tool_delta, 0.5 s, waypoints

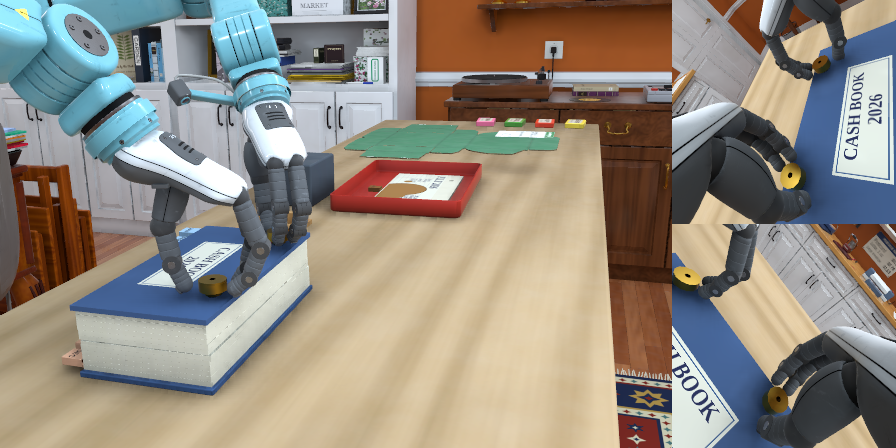R -118 220 607, 0 100 0, 100 0 -2, 33, tips 15 23 124, 24 71 125, 6 70 125. L -71 218 763, 0 100 0, -47 0 88, 32, tips 15 -23 124, 24 -70 125, 6 -70 125. Base. Camera 309, -1 27 96, 100 2 0

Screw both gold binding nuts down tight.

R500500500501500422499t500500500i500499500m500500500 L501498500500500421499t500500500i500500500m500500500 B500500500
